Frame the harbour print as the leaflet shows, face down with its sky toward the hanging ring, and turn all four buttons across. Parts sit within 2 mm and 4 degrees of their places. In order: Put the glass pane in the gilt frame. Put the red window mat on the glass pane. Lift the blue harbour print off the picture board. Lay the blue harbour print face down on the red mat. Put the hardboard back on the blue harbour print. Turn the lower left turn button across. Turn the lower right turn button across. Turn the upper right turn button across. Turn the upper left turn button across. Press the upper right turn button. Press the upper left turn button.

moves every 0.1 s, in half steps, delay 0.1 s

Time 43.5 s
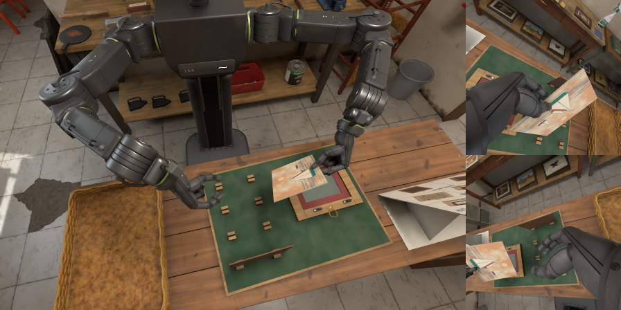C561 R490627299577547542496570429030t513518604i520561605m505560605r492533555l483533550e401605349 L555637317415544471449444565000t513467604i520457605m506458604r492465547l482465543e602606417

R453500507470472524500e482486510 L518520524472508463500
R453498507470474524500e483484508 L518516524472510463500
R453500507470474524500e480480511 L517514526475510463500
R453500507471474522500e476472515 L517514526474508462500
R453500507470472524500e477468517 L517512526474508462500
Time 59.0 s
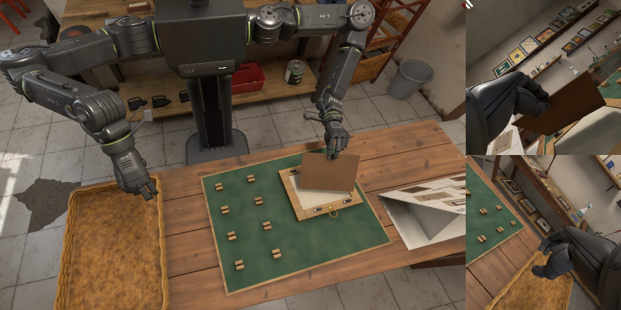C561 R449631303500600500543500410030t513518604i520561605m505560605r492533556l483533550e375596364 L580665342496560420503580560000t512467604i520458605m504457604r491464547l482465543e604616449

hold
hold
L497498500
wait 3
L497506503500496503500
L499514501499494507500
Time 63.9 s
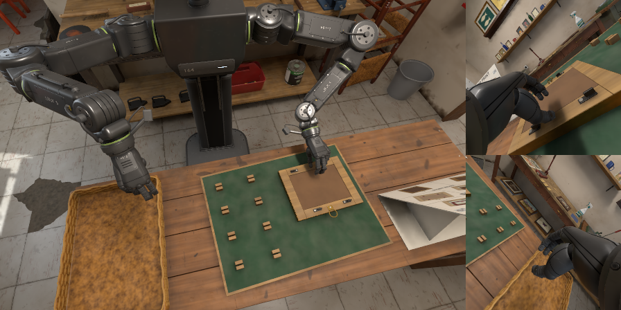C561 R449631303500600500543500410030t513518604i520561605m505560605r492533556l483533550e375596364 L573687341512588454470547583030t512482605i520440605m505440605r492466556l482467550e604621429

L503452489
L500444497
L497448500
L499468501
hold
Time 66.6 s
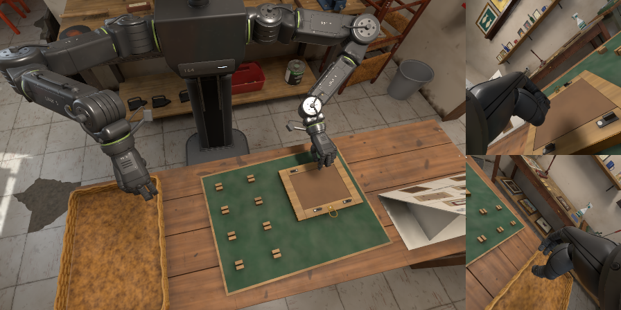C561 R449631303500600500543500410030t513518604i520561605m505560605r492533556l483533550e375596364 L574677338512588454470547583000t520462569i515459605m505464563r492467557l481468553e604618432

L525530551513510510500t499501499
L532538564517512511500t498501499
L533536563517512511500
L528532551515510510500
L515530530
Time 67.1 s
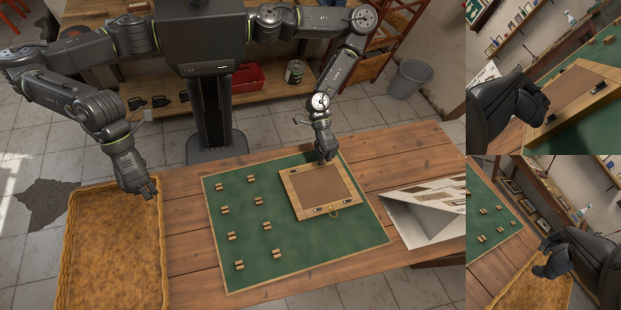C561 R449631303500600500543500410030t513518604i520561605m505560605r492533556l483533550e375596364 L579684348504593462474537589000t518463568i515459605m505464563r492466556l481467550e604616444

L504528510504504504500
L499522493
L497512480
L503504475
L509500472
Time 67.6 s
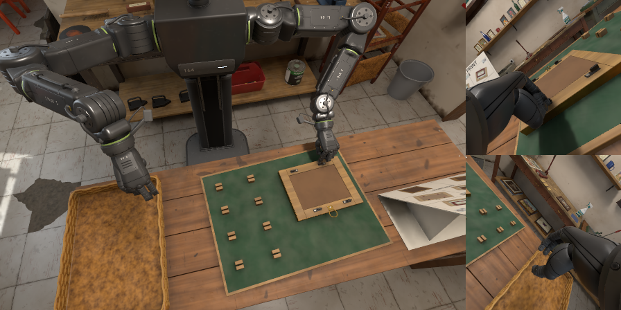C561 R449631303500600500543500410030t513518604i520561605m505560605r492533556l483533550e375596364 L580689350499594466475533591000t518463568i515460605m505464563r492466556l481467550e604616444

L516498476
L520498480i499498501
L518498490
L514498494i499498501
L508498500
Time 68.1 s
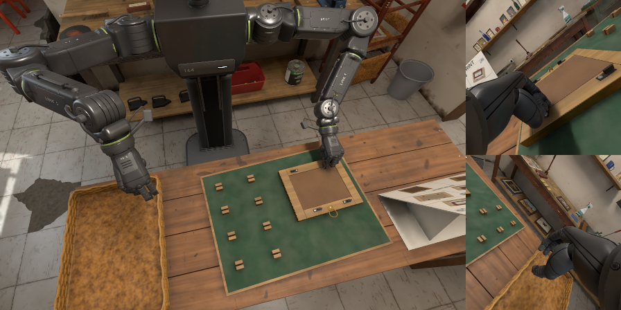C561 R449631303500600500543500410030t513518604i520561605m505560605r492533556l483533550e375596364 L584690345499594466475533591000t518463568i515461604m505464563r492466556l481467550e604617441

L504494501i499497501
L499484501
L491474503
L475478503
L453486504i500501500
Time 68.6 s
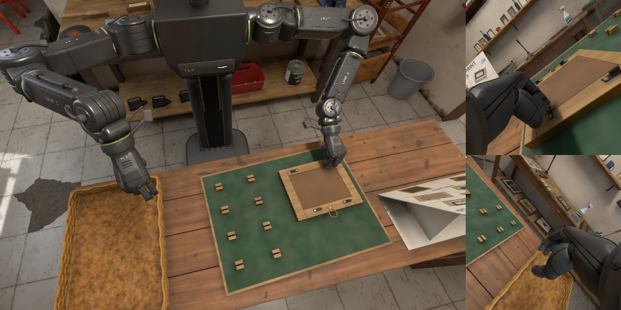C561 R449631303500600500543500410030t513518604i520561605m505560605r492533556l483533550e375596364 L584688345499594466475533591000t518463568i514458605m505464563r492466556l481467550e604616442

L426496502
L404498502i500502500
L392500502e499514434
L390500502e494516422
L405498503e492512426
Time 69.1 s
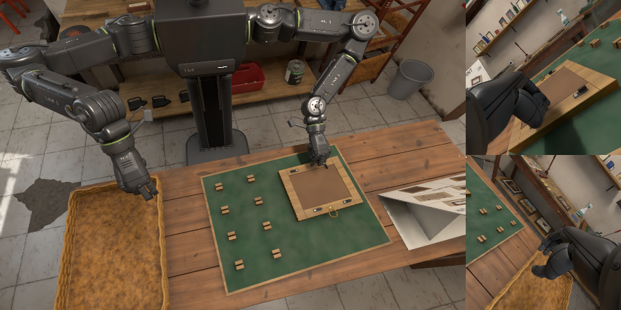C561 R449631303500600500543500410030t513518604i520561605m505560605r492533556l483533550e375596364 L569686345499594466475533591000t518463568i515460604m505464563r492466556l481467550e604618435

L425500503
L453510501
L476522498
L492520489
L497512480
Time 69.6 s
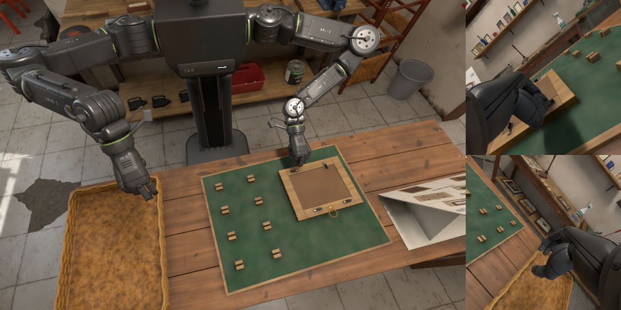C561 R449631303500600500543500410030t513518604i520561605m505560605r492533556l483533550e375596364 L554688345499594466475533591000t518463568i515461604m505464563r492466556l481467550e603621423

L503502475
L510500473
L516498476i500498501
L521498482
L520498489
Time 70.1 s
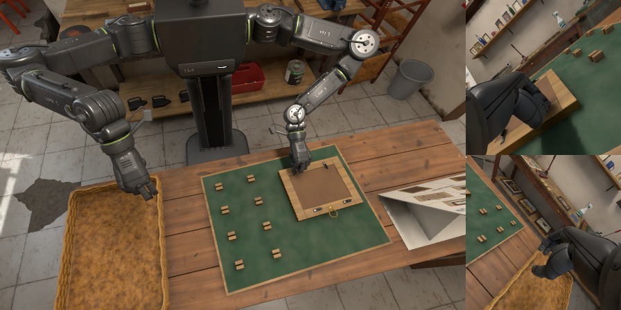C561 R449631303500600500543500410030t513518604i520561605m505560605r492533556l483533550e375596364 L555690340499594466475533591000t517463568i515462604m505464563r492466556l481467550e602622419

L516500496i499497501
L508498500i499497501
L503494503i499496501
L499484501
L499474499
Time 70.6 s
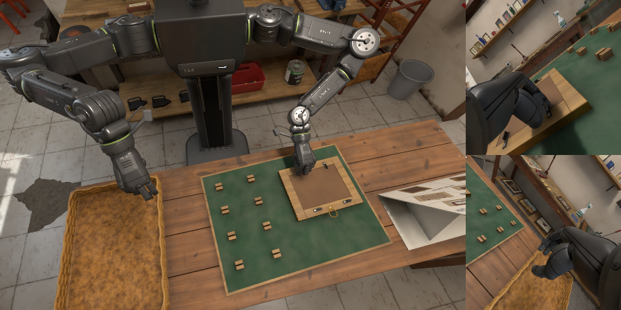C561 R449631303500600500543500410030t513518604i520561605m505560605r492533556l483533550e375596364 L558689338499594466475533591000t517463568i514460605m505464563r492466556l481467550e602621420

L506472483i499497501
L512476466i500498501
L517486458i500499500
L516492459i500501500
L510496473e495496480
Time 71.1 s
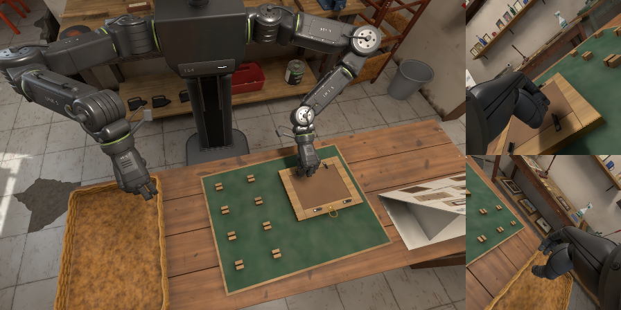C561 R449631303500600500543500410030t513518604i520561605m505560605r492533556l483533550e375596364 L560685333499594466475533591000t518463568i514459605m505464563r492466556l481467550e602620420

Le497492486
hold
hold
hold
L507500485
